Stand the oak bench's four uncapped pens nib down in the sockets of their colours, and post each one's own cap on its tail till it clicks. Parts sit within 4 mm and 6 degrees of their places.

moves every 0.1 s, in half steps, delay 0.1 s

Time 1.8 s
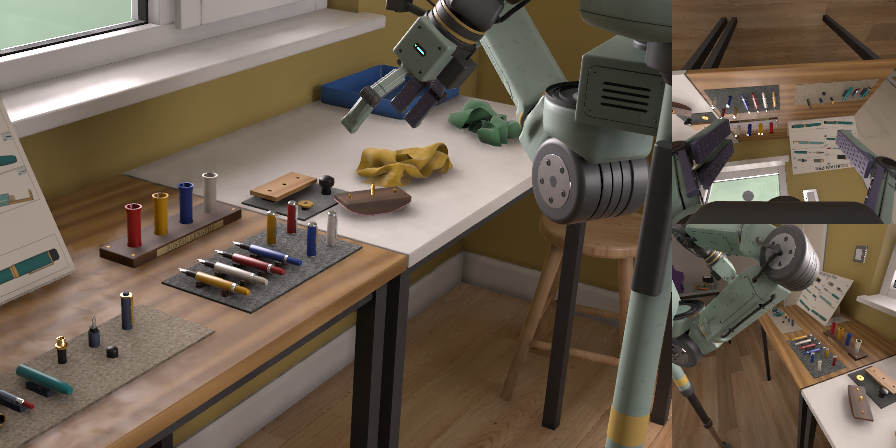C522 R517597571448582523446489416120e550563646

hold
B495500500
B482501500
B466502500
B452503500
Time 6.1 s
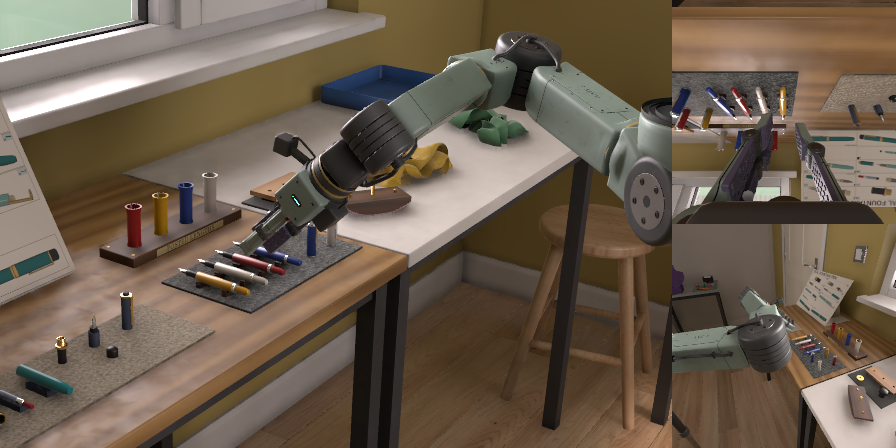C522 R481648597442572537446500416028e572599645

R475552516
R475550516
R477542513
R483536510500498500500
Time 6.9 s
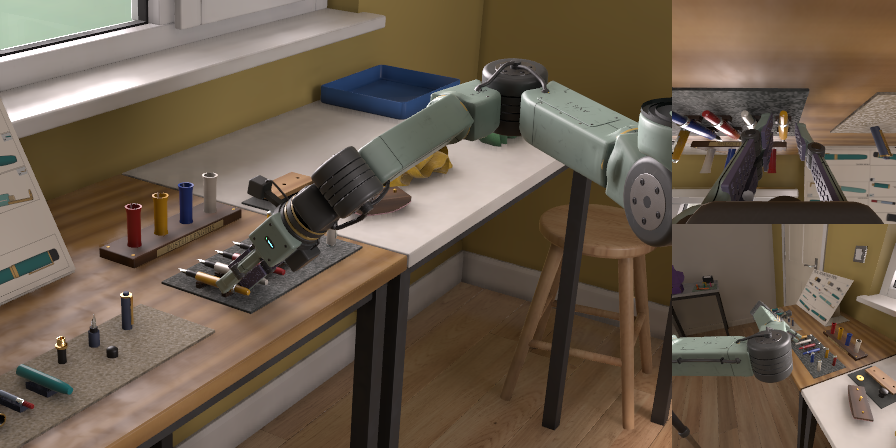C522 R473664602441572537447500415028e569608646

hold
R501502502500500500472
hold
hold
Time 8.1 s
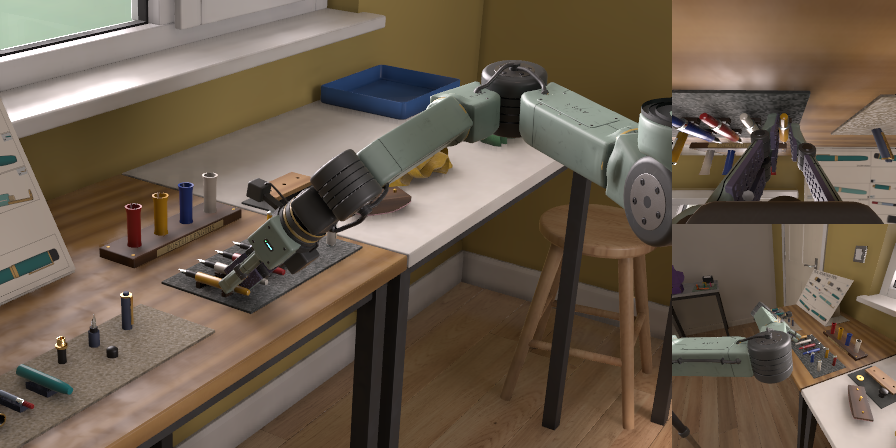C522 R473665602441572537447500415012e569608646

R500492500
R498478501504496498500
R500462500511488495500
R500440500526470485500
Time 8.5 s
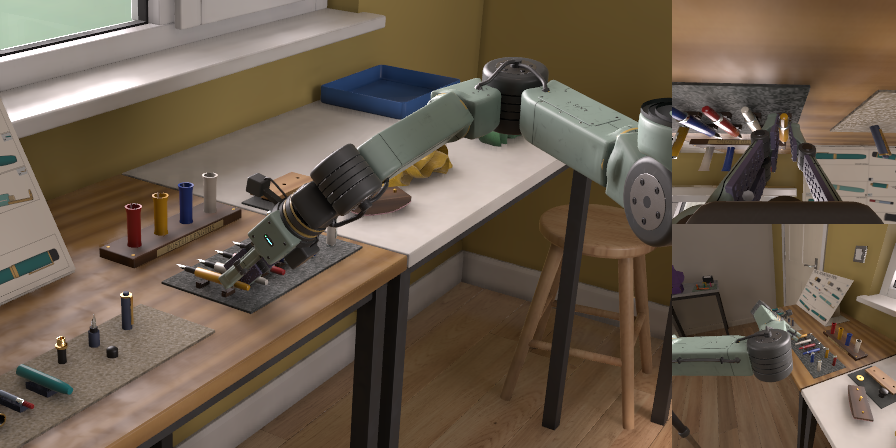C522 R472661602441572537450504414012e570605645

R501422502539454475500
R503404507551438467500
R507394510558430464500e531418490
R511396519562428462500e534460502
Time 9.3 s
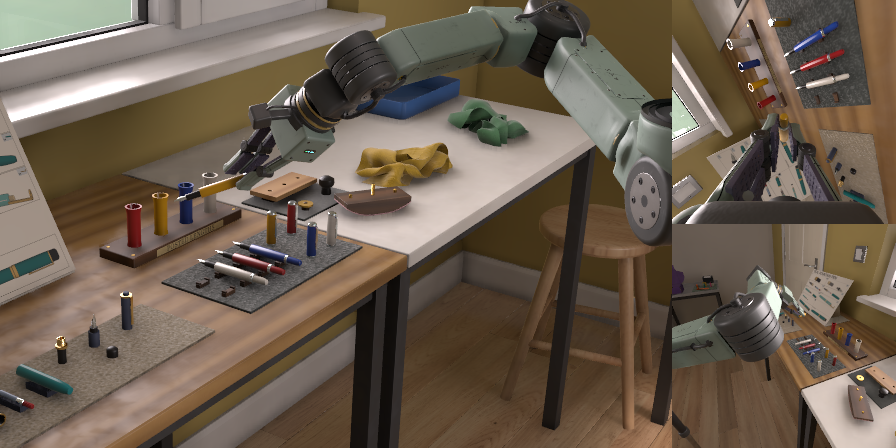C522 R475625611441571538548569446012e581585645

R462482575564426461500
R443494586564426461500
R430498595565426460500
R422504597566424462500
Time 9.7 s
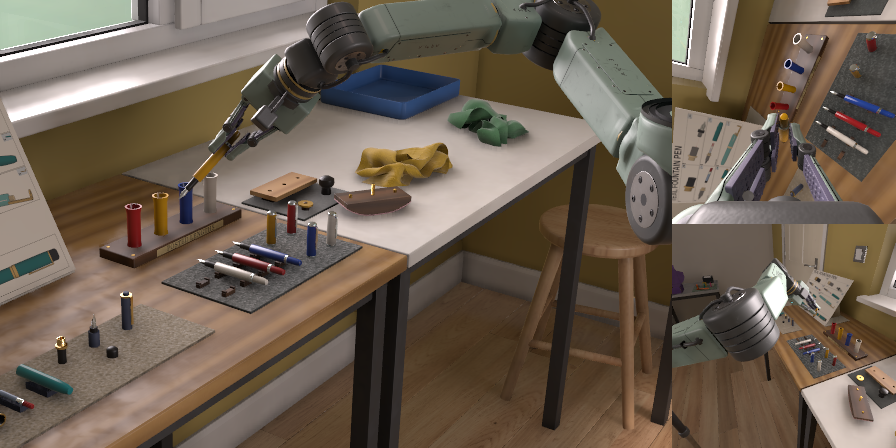C522 R464622628441571538579560512012e582581644

R419508587564426463500e464510490
R421510577564428463500e453532494
R428514563563430464500e449532491
R443516544550444470500
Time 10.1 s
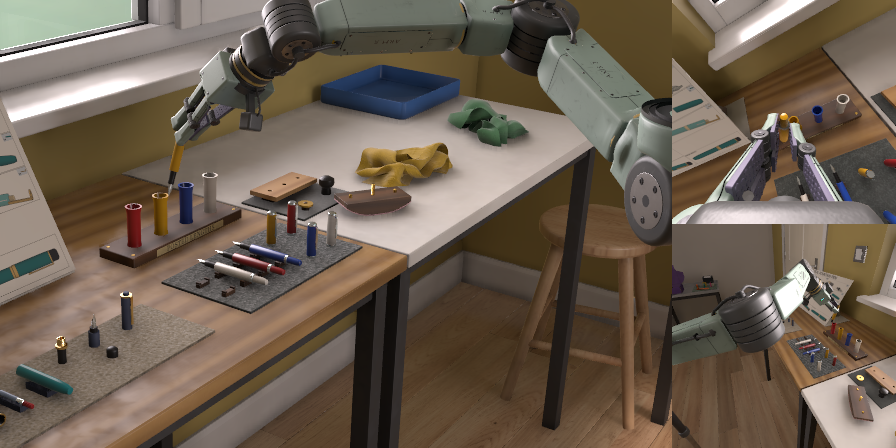C522 R450624643440570538572526565012e576584643

R462512527536460478500
R477506513521476488500
R490504507
hold
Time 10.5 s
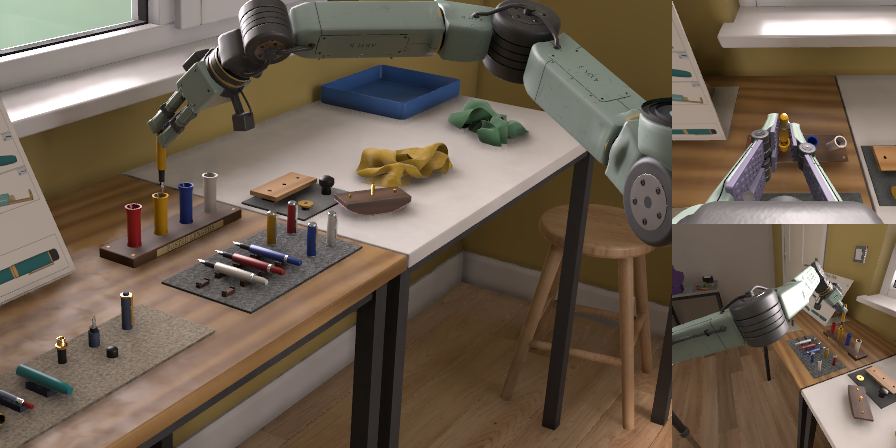C522 R443626648440570539554500584012e569586640

hold
hold
R499504498
R499510498
R499524498501500502500
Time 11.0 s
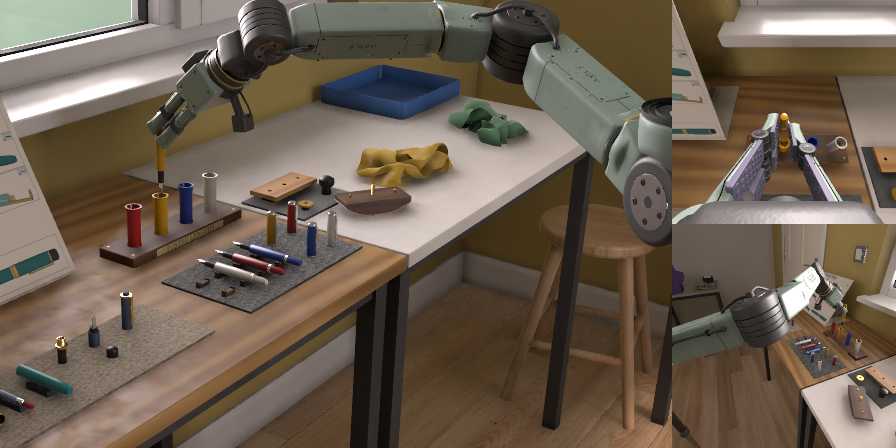C522 R443627648440570539554500584012e569587641

R498536501
R500544500
R500546500
R500540500
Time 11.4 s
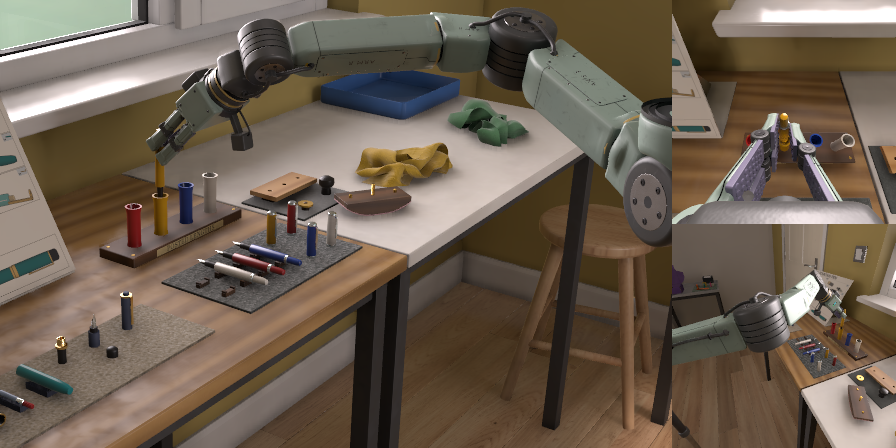C522 R443635648439569539554500584012e569590642

R500532500
R500526500
R500522500
R500514500
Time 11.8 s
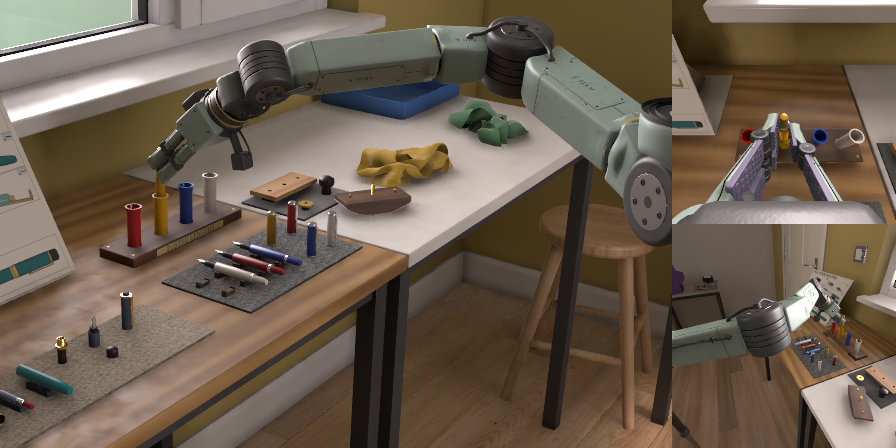C522 R443640648439569539554500584012e568592642

R500506500
R500502500
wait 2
R500502500500500500515
hold
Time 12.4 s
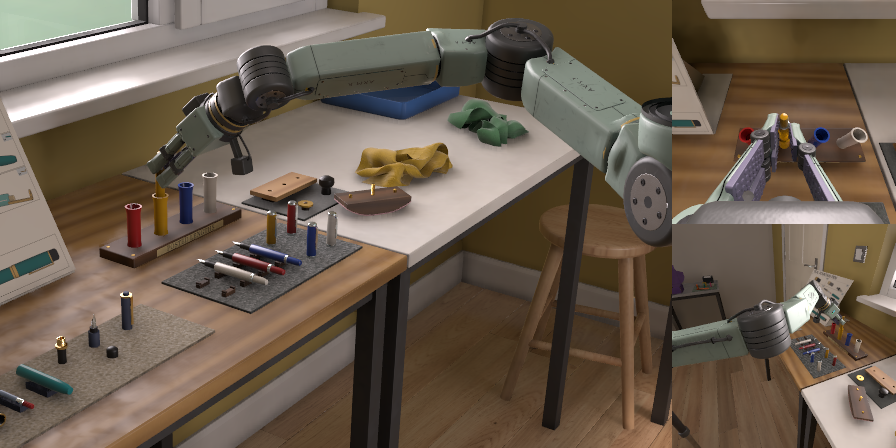C522 R443642648439569539554500584012e568593642

hold
hold
hold
hold
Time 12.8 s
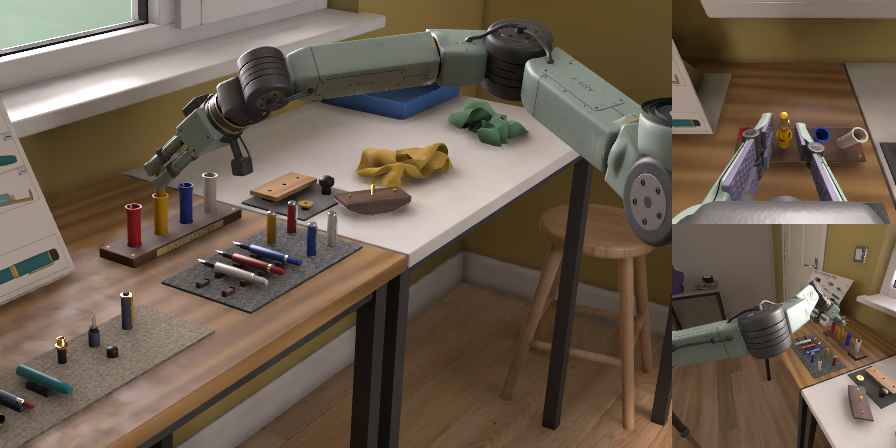C522 R443642648439569539554500584028e568593643

R502500499
R503498496
R510494493
R520488486
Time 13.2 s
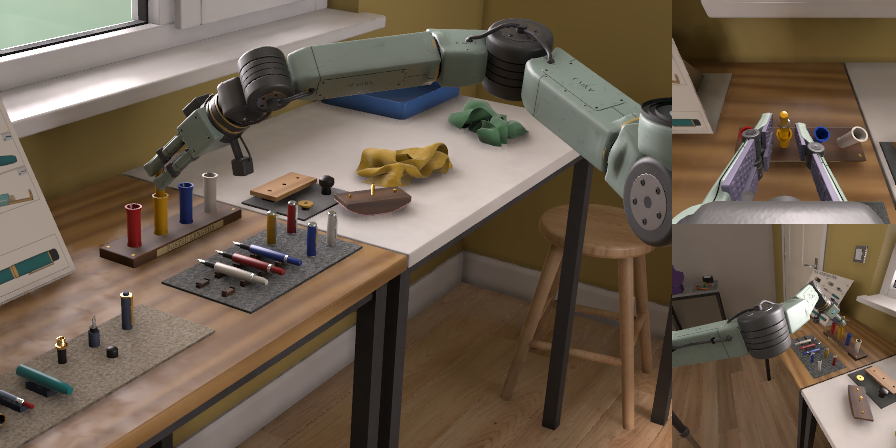C522 R443642648439569539554500584028e569593643

R531484481493508503500
R537482476483520510500
R540486472469536519500
R541490470452552529500
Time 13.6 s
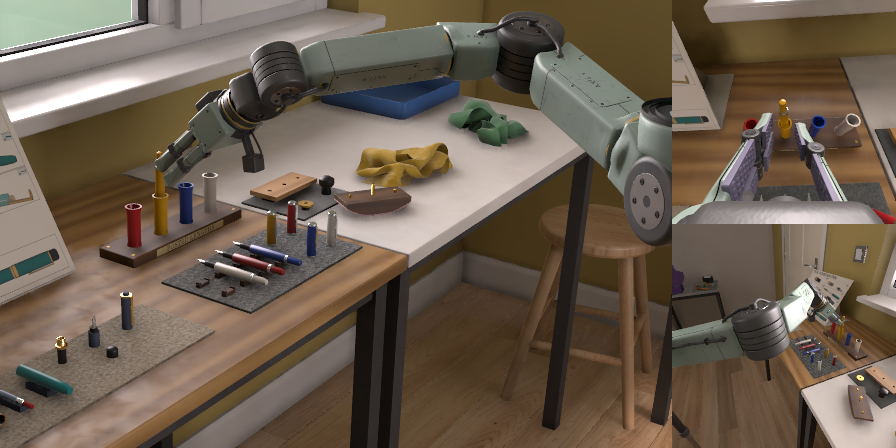C522 R450638644439569539561510578028e574591645

R543496464441566534500
R545500459436572537500e519540517
R547502454436572539500e517546516
R552502447435576540500e517550516
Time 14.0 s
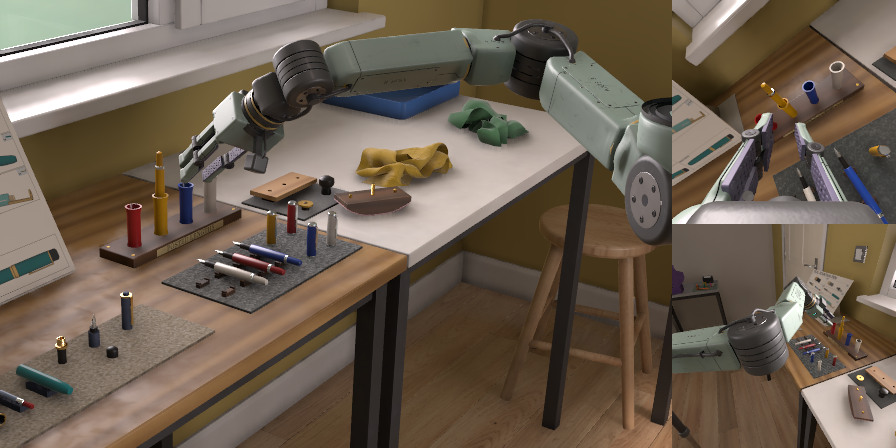C522 R457637637440570539579546540028e578595647

R553504444436574539500
R554510441436574539500
R552522442436574539500
R553532440436576539500
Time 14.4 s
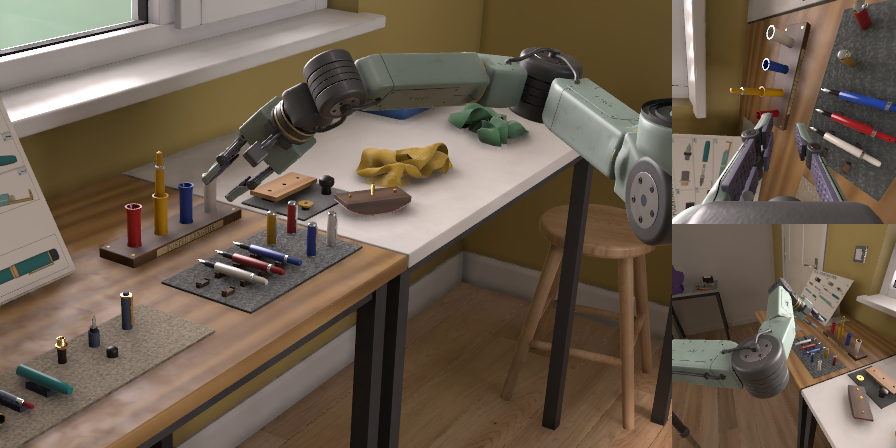C522 R469638626440570538565571472028e581606650

R550540441436574539500
R545546446436574539500
R538548453434576538500
R529546462436576537500e492572488
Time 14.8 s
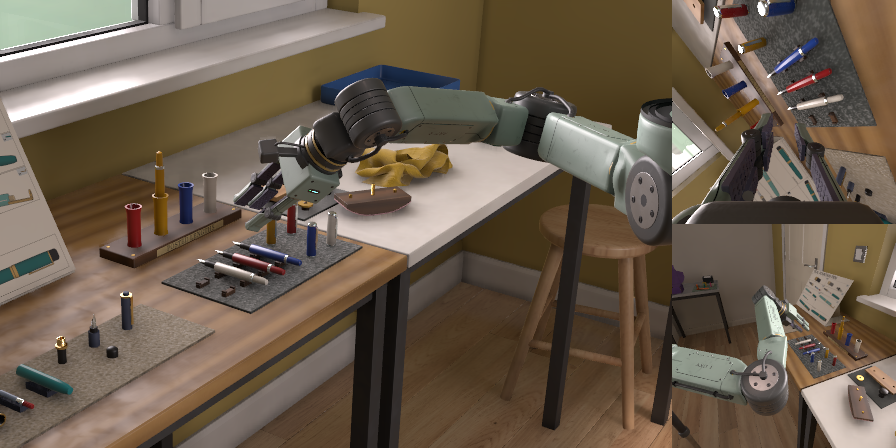C522 R480646613440571538508552415028e580628650

R520540473439572535500e496534491
R514532482445566533500e502502499
R506520490459550526500e503502501
R502512495475532516500
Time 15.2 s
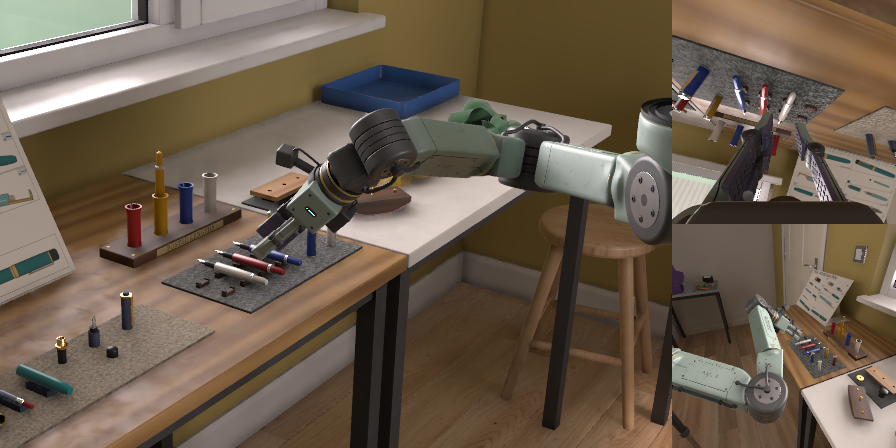C522 R484653608441572537460515409028e580632649

R499504498487516506500
hold
hold
R500500500500500500500
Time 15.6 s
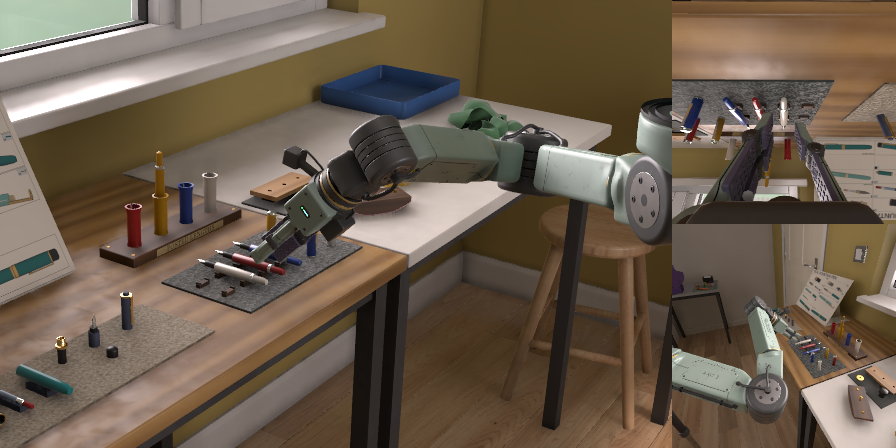C522 R484655607442572538446500416028e579634648

hold
R500502500
R498504501
R494512505
R487524510
R482532513501500502500
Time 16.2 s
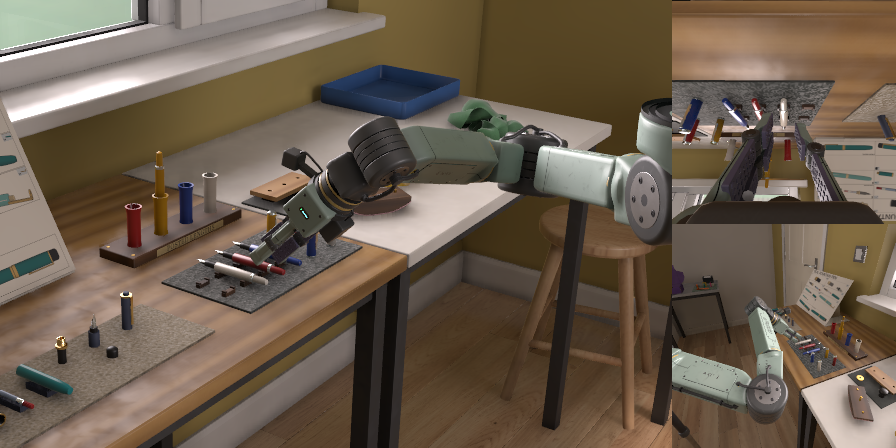C522 R483656608442572538446500416028e580635648

R480534514
R481530511
R486524509
R491516504
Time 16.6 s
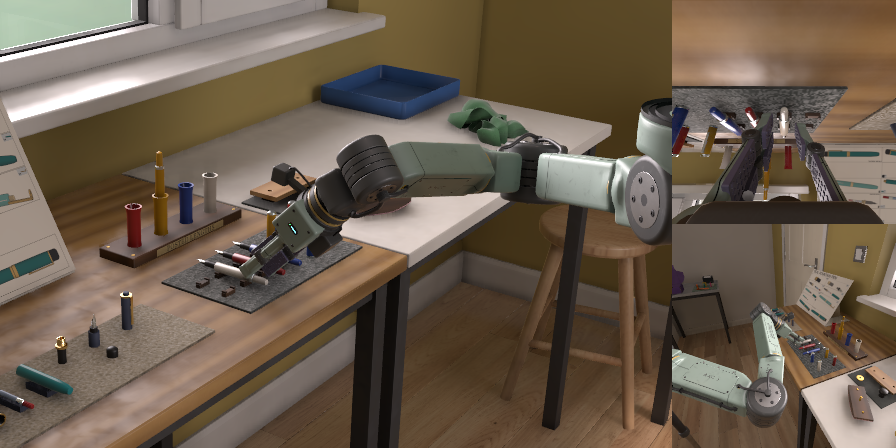C522 R480662610442572538446500416028e580638648

R495508504
R497504504
hold
hold
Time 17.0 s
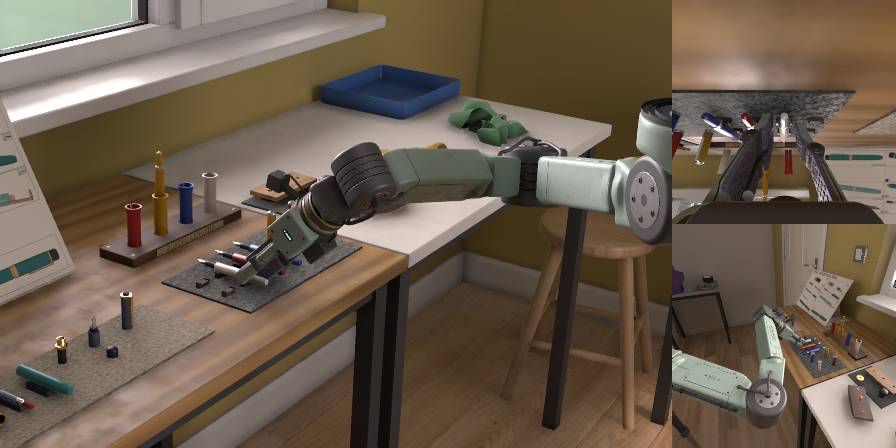C522 R478665611441572538446500416027e580639647

R499500498500500500472
hold
hold
hold
hold
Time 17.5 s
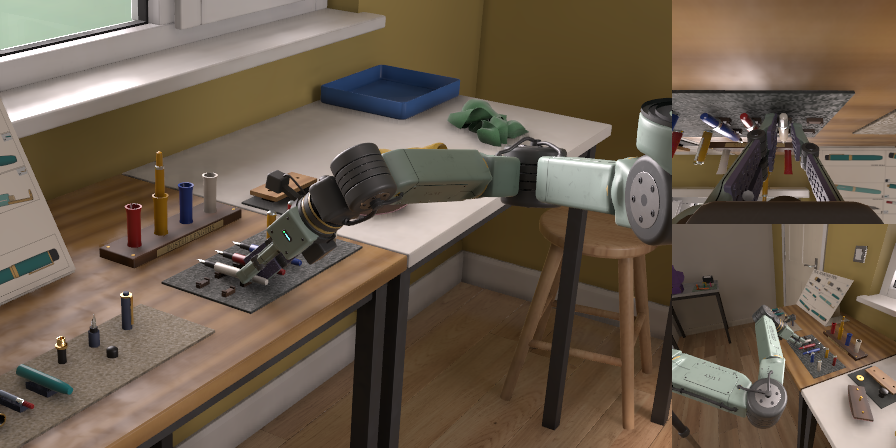C522 R478665611441572538446500416013e580639647

hold
hold
hold
hold
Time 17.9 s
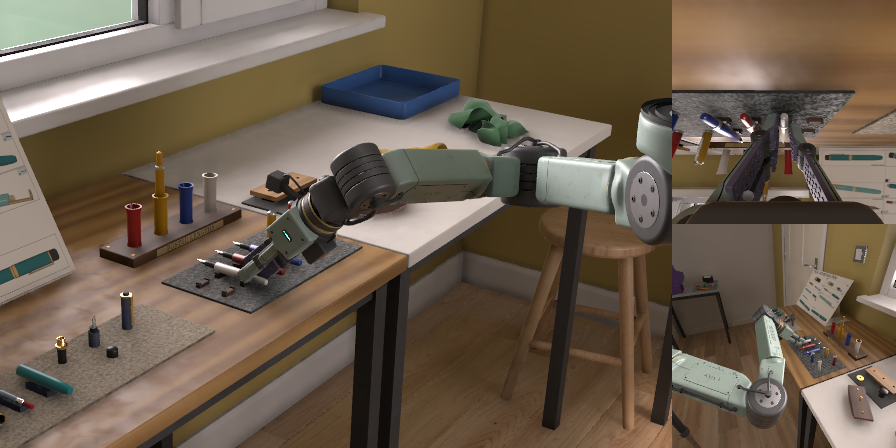C522 R478665611441572538446500416012e580639647

hold
R500498500
R500492500500498500500
R500478500504494498500
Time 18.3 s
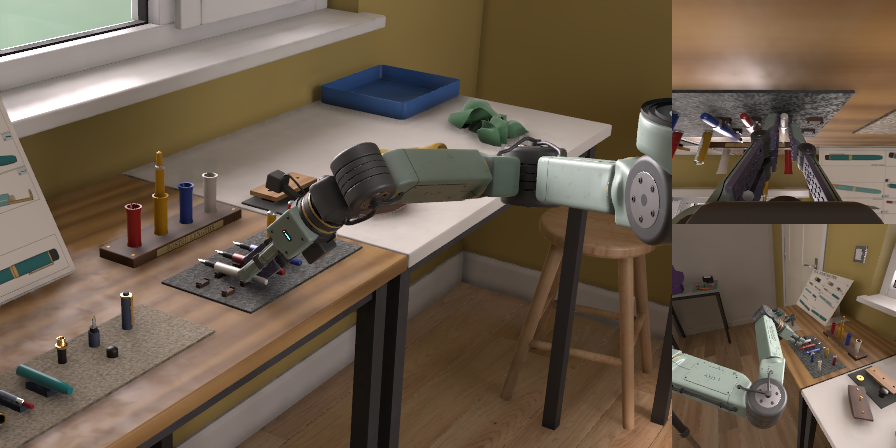C522 R478664611441572538446500416012e580638647

R501462502510488493500
R501440502524472484500
R502420504539452475500
R507404510553436466500
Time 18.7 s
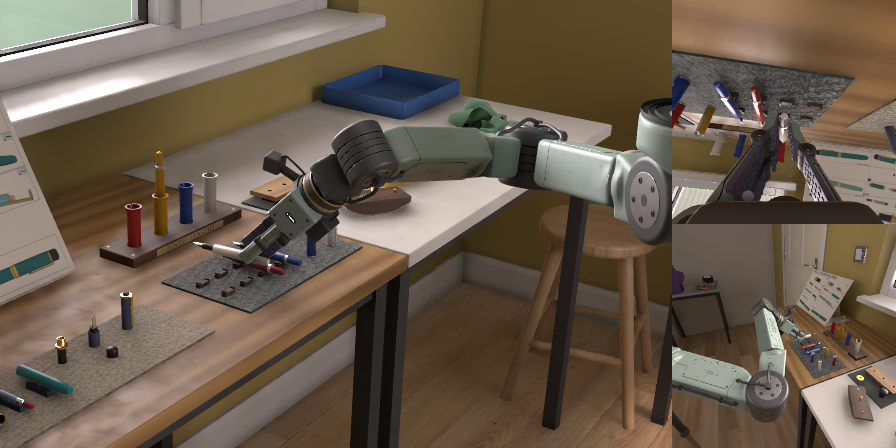C522 R478653611441572538464519409012e579626650

R514394520560428463500
R521396534560428463500
R527402547562426462500
R525422563561426460500
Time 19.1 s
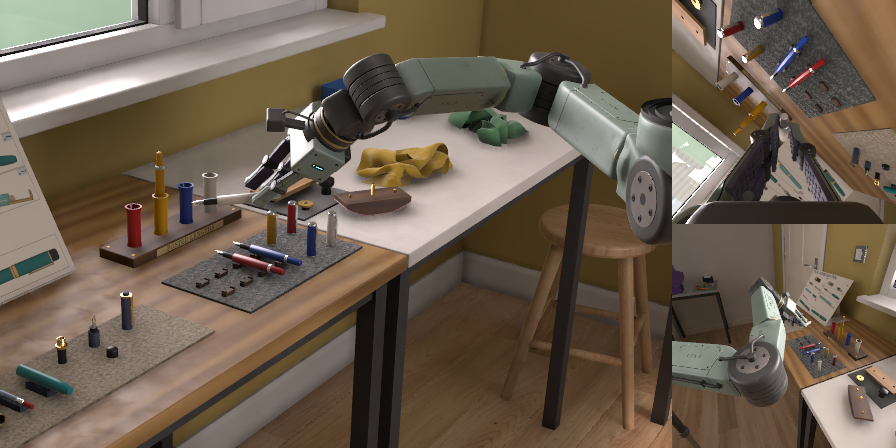C522 R482634617441571538514555418012e584606651

R519440577563424459500
R502462594564426461500e563462501
R484478607565424460500
R464494616564426461500
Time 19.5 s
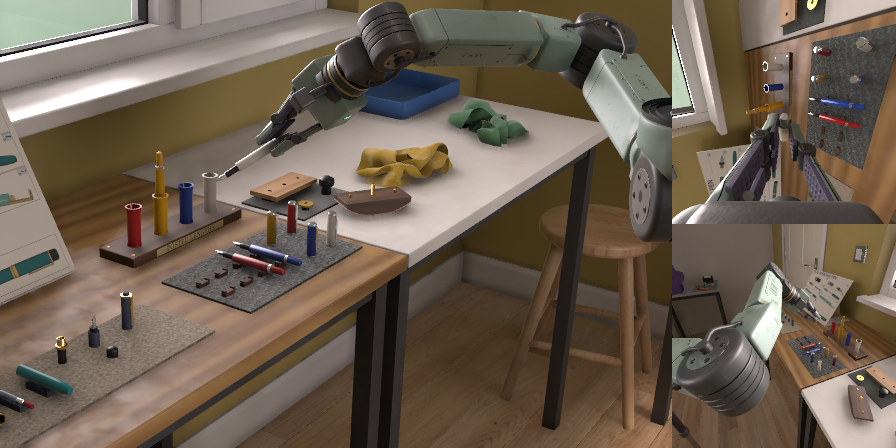C522 R484623634441571538564570469012e599592652

R449498621564426461500
R439504624565424460500
R432506614566424462500
R431512592564426463500
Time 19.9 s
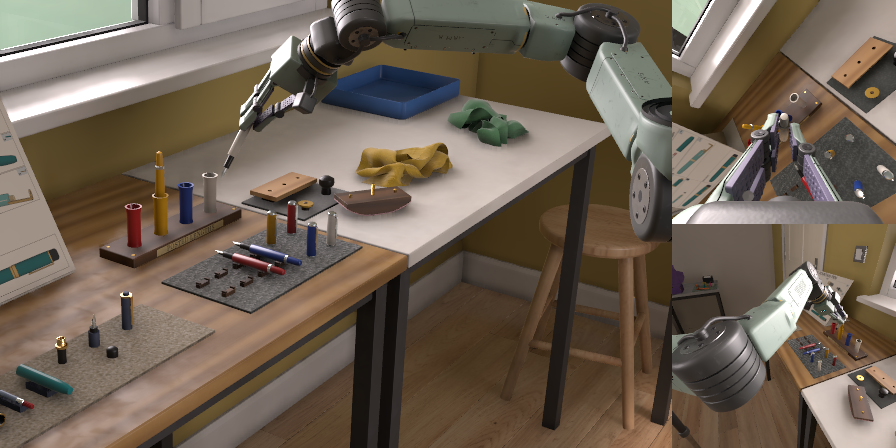C522 R471623661440571538579542545012e597588651

R434514571561432465500
R445514548551444472500
R461512529538458478500
R477508513523476487500
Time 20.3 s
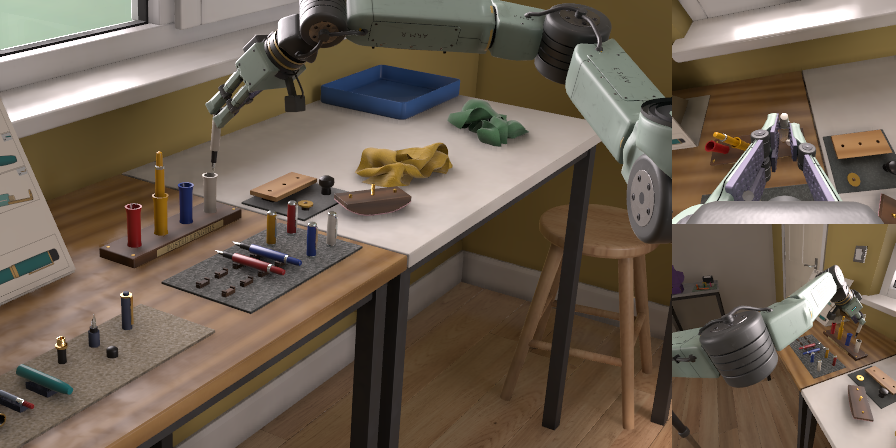C522 R460625673440570538557505582012e588589649

hold
R497502499
hold
hold
hold
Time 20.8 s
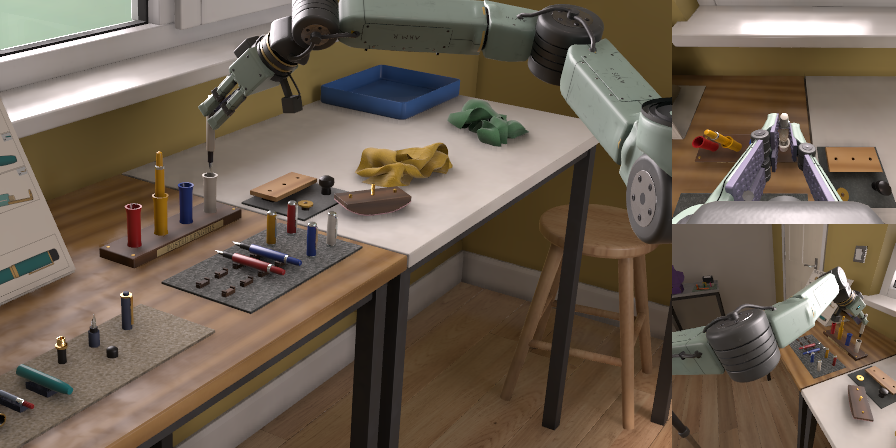C522 R459626673440570539554500584012e586589648

R500504500
R498510501
R498524501502500499500
R497536499
R499544498
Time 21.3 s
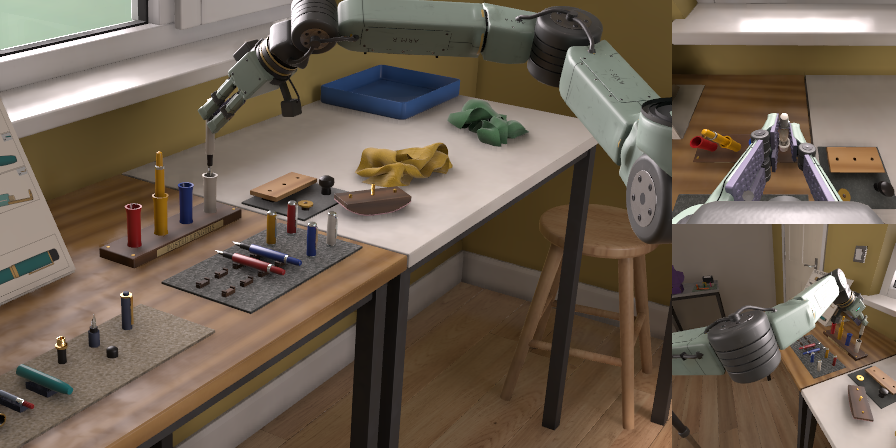C522 R459628673440570539554500584012e586590649

R500546500
R501540502
R500532500
R500526500
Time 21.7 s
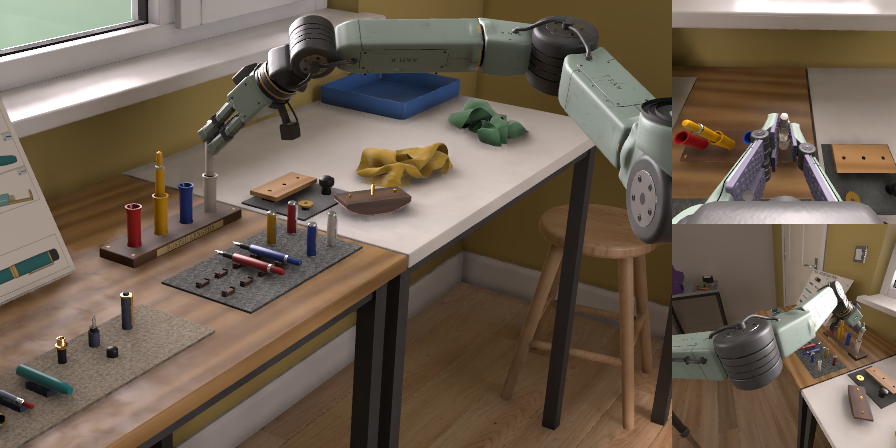C522 R459637673440570539554499584012e586593650

R500522500
R500514500
R502506499e504510503
hold
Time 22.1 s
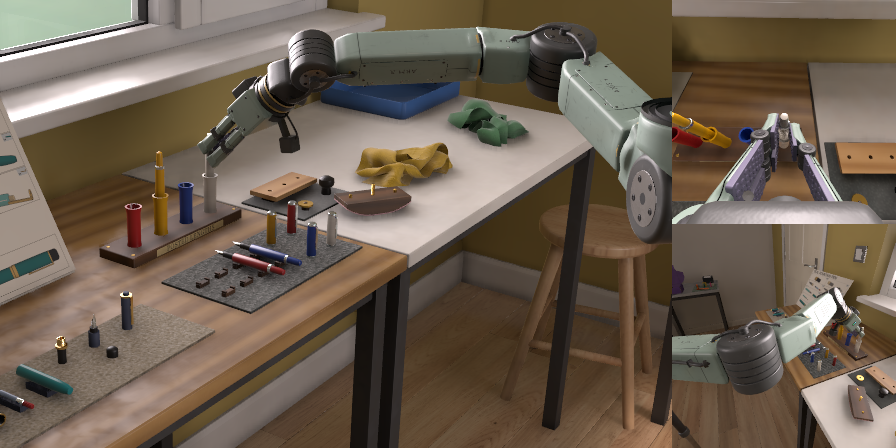C522 R459641673440570539554499584012e586596650

R500502500
hold
hold
R500504500500500500515
hold
